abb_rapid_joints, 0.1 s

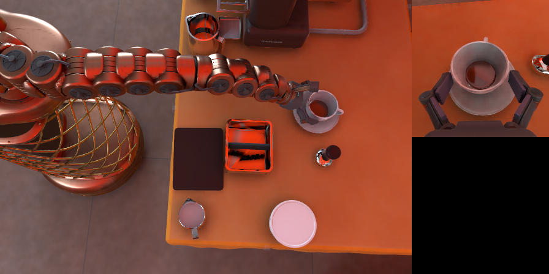R joints 27 29 -17 4 -20 7 26, 977 -45 53, 83 -5 -55, -6 -100 0, 96. Torso joints 591. Camera 648 -431 1024, -1 27 -96, 100 4 0
MoveAbsJ [27.4,28.7,-17.2,4.3,-20.3,7.1,26.4], vmax, fine, tool0;
g_MoveTo 96.0;
Set_torso [591.3];

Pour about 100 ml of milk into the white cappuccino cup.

MoveAbsJ [35.2,25.9,-22.9,6.6,-18.2,6.2,31.6], vmax, fine, tool0;
